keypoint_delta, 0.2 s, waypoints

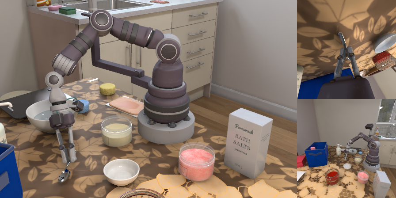R -194 462 677, 19 89 -41, 98 -21 0, 6. Camera 492, 0 41 91, 100 -1 0

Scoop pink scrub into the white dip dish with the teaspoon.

R519459500498501504486504501
